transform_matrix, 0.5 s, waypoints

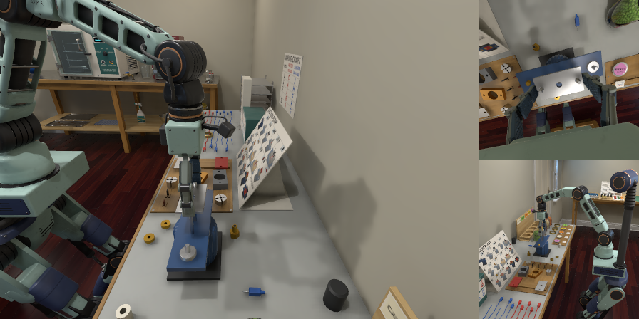R 552 -184 202, 0 0 -100, 0 -100 0, 105. Base. Camera 631 -600 514, 6 88 -47, 100 -5 3
matrix: 1.000 -0.002 0.000 0.552 -0.002 -1.000 -0.001 -0.184 0.000 0.001 -1.000 0.202; gripper: 0.105
base: 0.000 0.000 0.000

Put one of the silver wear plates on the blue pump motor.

matrix: 1.000 -0.003 0.003 0.552 -0.003 -1.000 -0.001 -0.184 0.003 0.001 -1.000 0.177; gripper: 0.099
